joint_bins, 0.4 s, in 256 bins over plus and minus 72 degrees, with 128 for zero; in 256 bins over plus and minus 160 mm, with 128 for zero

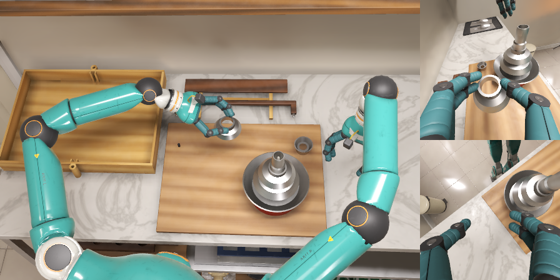R joints 143 71 -117 57 132 -115 -57, 504 -374 1120, -32 12 -94, 36 93 0, 67, tips 0 -43 145, 12 42 146, -12 41 146. L joints 119 62 -81 93 137 -39 40, 564 -38 1097, 14 -84 -53, -98 -6 -17, 34, tips 0 26 145, 12 -22 146, -12 -27 147. Torso joints 415. Base. Camera -143 -283 2282, 46 20 -86, 28 -96 -7

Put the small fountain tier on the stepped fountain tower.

129 128 128 128 128 128 128 137 128 128 128 128 128 128 128 128 128 146 115 127 124 130 126 142 37 128 129 129 128 127 128 128 127 128 127 128 128 128
